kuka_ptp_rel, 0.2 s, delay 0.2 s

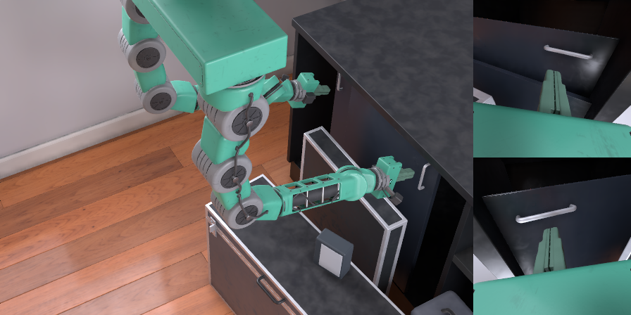R joints -1 -11 11 75 158 5 102, 592 -228 673, 95 0 -32, -32 -14 -94, 0. L joints -6 -6 1 82 146 11 112, 587 198 665, 93 0 -37, 36 -14 92, 0. Torso joints 301. Base. Camera -549 -1260 2257, 33 61 -72, 88 -48 0

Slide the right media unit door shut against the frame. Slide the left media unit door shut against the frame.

R: PTP_REL {A1 1.26, A2 -4.96, A3 14.59, A4 -12.35, A5 -2.08, A6 -3.90, A7 3.48}
R: GRIP(0.2)
L: PTP_REL {A1 0.32, A2 6.02, A3 -4.47, A4 -2.36, A5 -1.75, A6 -0.94, A7 2.16}
L: GRIP(0.1)
